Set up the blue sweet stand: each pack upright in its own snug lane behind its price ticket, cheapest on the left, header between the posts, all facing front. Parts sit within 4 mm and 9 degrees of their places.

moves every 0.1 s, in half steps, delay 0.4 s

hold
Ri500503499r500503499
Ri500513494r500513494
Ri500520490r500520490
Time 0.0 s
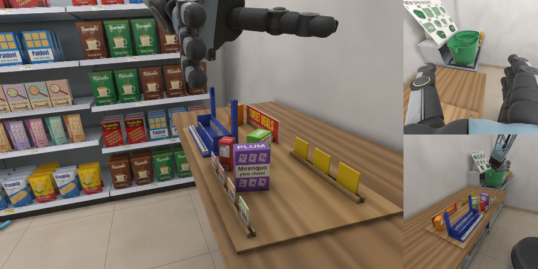C521 R517497324544526414410508457152t500408676i530590678m500590678r470590678e418404437

Ri500527483r500527483
Ri500521485r500521485
Ri500514489r500514489
Ri500507494r500507494
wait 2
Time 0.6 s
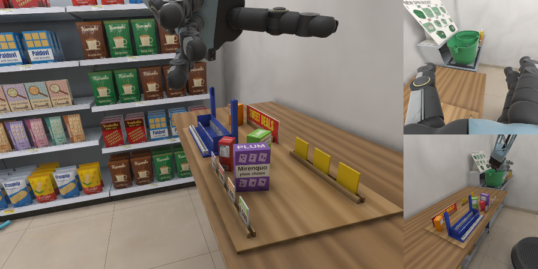C521 R517497324544526414410508457152t500407676i530614665m500590678r470614665e418404437

R498496501t500504500m500497500
R496488505501500502500t500507500m500493500
R489486512502500506500t500510500m500490500
R484490520501500509500t500510499m500490499
R479500526502500511500t500509499m500490499
R476506530502500511500t500508500m500490500
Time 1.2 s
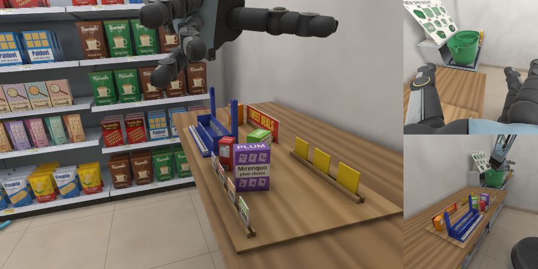C521 R517497324544526414410508457152t500408676i530624657m500589678r470624657e418403437

R472512530505500511500t500507500m500490500
R470516534505498511500t500506500m500489500
R469520537505496511500t500507500m500489500
R466524539507496510500t500507500m500489500e481478500
R466526539508496512500t500508499m500489500
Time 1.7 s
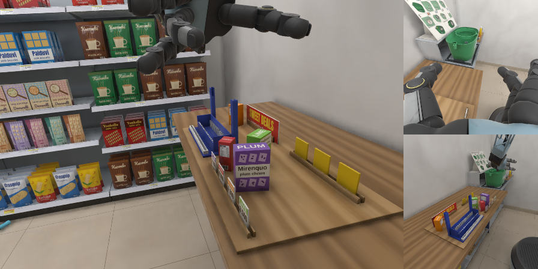C521 R513496329542531415410502456127t500423676i530624657m500573678r470624657e417393436

R467528538508494509500t500509500m500490500
R469528537508492509500t500509500m500495500
R468530535510492508500t500509500m500496500
R468530535509492506500t500509500
R470534534510490505500t500509500
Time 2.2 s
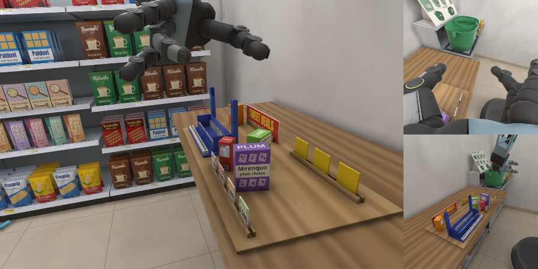C521 R504501339541539418412496454100t500433676i530624657m500556678r470624657e414386436

R470532531509490503500t500505500i500498502m500486499r500498502
R470532531509490503500t500499500i500501500m500499500r500501500
R472532527509490503500t500501500e457516504
R477532524508490502500t500502500
R481530522507490503500m500503500
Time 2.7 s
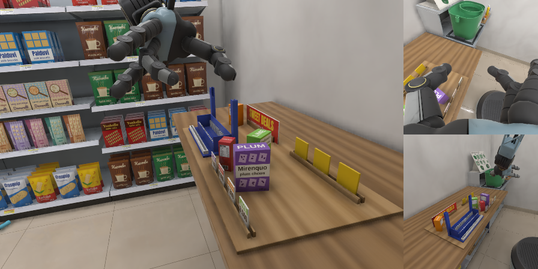C521 R496510349545548425416494446081t500445676i530624657m500549678r470624657e406384437

R481528522507490503500
R485526517506492501500
R485526514506492498500
R489526512504494500500
R490526511503494501500
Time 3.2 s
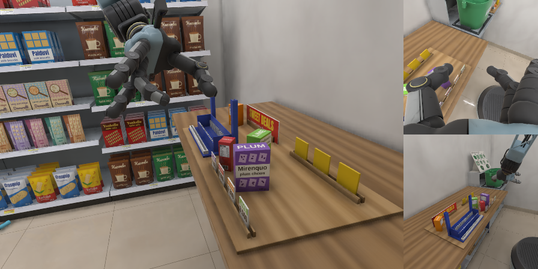C521 R490518356550554433421497439077t500448676i530624658m500548678r470624658e395388438

R494524506503496501500
R497520502
R497514502
hold
hold
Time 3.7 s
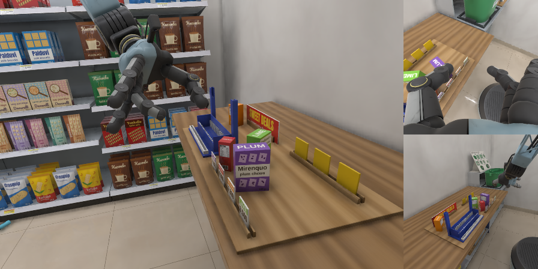C521 R486525360555556438425499434077t500448676i530624658m500548678r470624658e388395438

hold
R516484499498504501500t500502500i500501499m500498500r500501499
R535472499497508502500t500505500m500494500
R559474500495512503500t500509500m500491500
R577486501492516503500t500511500m500489500e617474493
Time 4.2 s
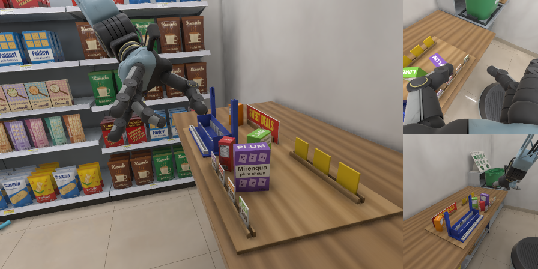C521 R486528361555557439426500433077t500448676i530624658m500548678r470624658e386398438

R590496499492520503500t500512500m500489500e624488489
R597504499495522503500t500512500m500489500e635500480
R603512498498522504500t500512500m500488500
R609516499501522502500t500512499m500488500
R610520498504522502500t500512500m500490500
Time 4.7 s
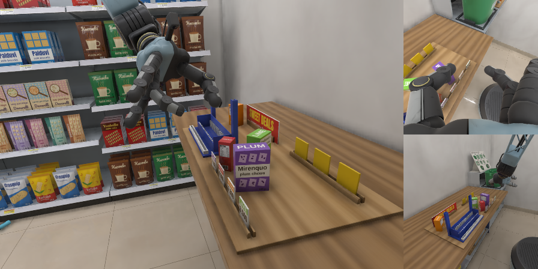C521 R496523361549555433421496439062t500455676i530623658m500540678r470623658e404390438

R612524500508522505500t500507498i500500499m500491497r500500499e638510444
R613528498512522504500t500501500i500502498m500499500r500502498
R613532498517520504500t500502500i500502498m500499501r500502498
R612536497519518504500t500506498i500503497m500493498r500503497
R608540494522518505500t500517494i500499500m500475489r500499500
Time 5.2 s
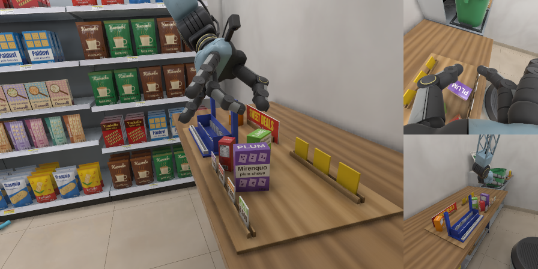C521 R523526360532555423410492457027t500472676i530623658m500523678r470623658e441390429

R604544492525518505500t500501501i500504497m500501501r500504497e610524408
R598550494526516507500i500503497m500509504r500503497
R582554495525512505500i500506494r500506494
R566556495522508505500
R544556498516504502500i500505496r500505496
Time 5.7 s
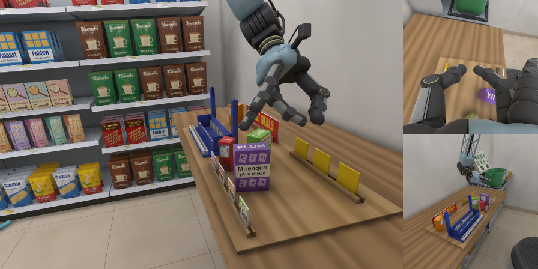C521 R552535360515566427404493474006t500481674i530619662m500511674r470619662e475395409

R522552500510502501500
R507540503
R499520503i500504496r500504496
hold
Ri500503497r500503497
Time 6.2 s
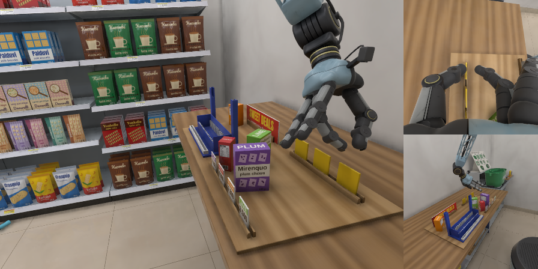C521 R571549358503579439402491484018t500478676i530619662m500519678r470619662e495406388

Ri500504496r500504496
R501512497
R500532496
R500544496i500503497r500503497
R501542497
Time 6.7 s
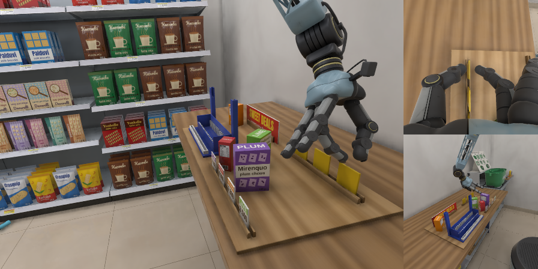C521 R572554358504580440402492483018t500478676i530622660m500519678r470622660e496411386

R500530500
R500514500
Ri500503497r500503497
hold
hold
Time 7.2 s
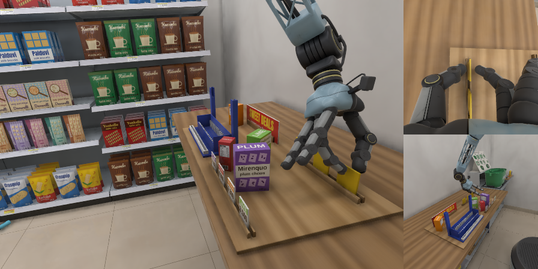C521 R572562358503580440402492483018t500478676i530621660m500519678r470621660e497418384

Rt500504500i500505496m500497500r500505496
Rt500506500m500495500
hold
Rt500506500m500495500
Rt500506500m500495500
Rt500506500m500495500
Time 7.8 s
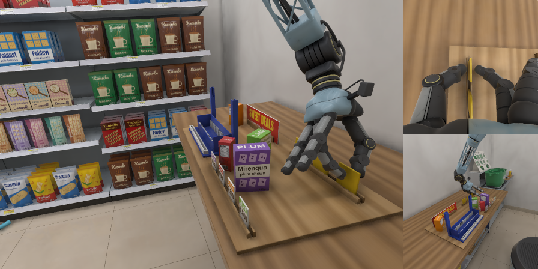C521 R572563358504580440402492483016t500479676i530622660m500518678r470622660e497420384

Rt500506500m500495500
Rt500504498m500494498
Rt500511494i500496503m500483491r500496503
Rt500517490i500493506m500472484r500493506
R500486500t500519490i500493506m500470483r500493506
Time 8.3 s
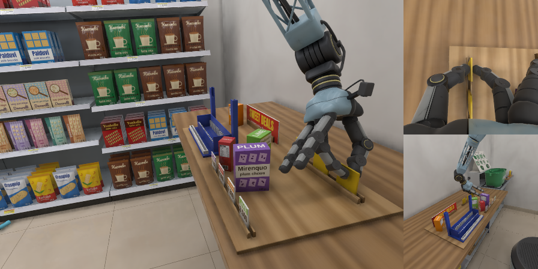C521 R572563358504580440402492483001t500487676i530625657m500512679r470625657e497420384

R500462500t500519490i500492506r500492506e496464512
R500436500i500492506r500492506e495436515
R498416501i500492506r500492506e495420518
R493406507501496502500i500492505r500492505
R482398521505486504500i500492505r500492505e476388532
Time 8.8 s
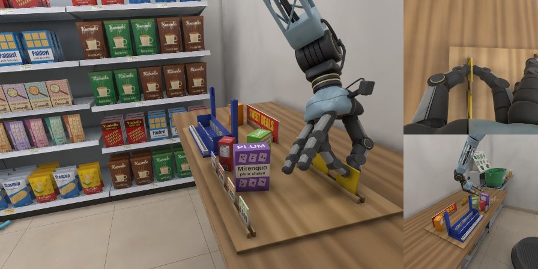C521 R572562358504580440402492483000t500489675i530618663m500510677r470618663e497419384

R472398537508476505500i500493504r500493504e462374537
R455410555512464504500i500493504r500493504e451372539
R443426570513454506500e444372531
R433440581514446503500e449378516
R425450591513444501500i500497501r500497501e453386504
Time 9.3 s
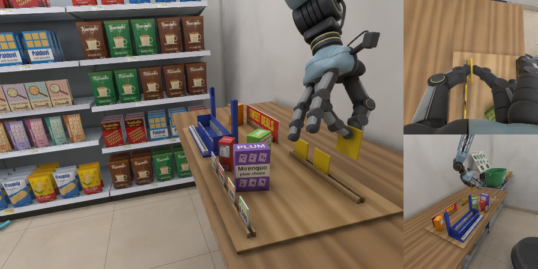C521 R570539361507582443403492476000t500489675i530606671m500510677r470606671e494396389

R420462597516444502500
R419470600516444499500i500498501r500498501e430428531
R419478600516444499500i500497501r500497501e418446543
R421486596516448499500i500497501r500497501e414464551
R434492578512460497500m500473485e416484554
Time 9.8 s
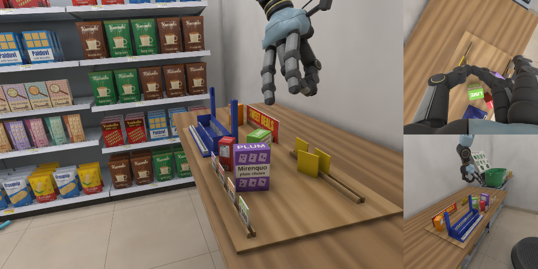C521 R554522381527588461424495435000t500491674i530598675m500507676r470598675e480364396

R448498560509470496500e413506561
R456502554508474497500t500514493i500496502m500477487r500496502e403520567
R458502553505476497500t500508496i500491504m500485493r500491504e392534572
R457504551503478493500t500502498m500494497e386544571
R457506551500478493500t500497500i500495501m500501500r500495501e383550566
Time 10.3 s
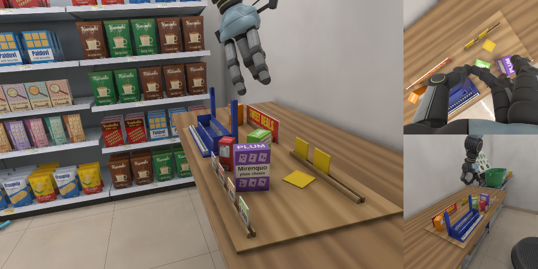C521 R535518405540591488459506409000t500491674i530595676m500508676r470595676e459351408

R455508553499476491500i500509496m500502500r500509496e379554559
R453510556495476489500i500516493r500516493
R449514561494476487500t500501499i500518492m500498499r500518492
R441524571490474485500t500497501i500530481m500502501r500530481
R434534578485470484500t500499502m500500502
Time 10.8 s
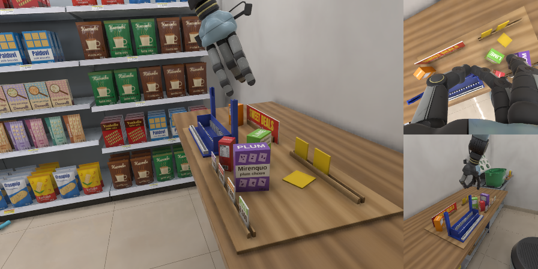C521 R524519420545589500480510403000t500488674i530586679m500509677r470586679e433360425

R434546578483472485500t500500501
R438560573483474485500m500497501
R454570554486482490500t500503500m500497500
R468574535491488494500t500502499i500499500m500494497r500499500
R486568516t500510495i500496503m500482491r500496503
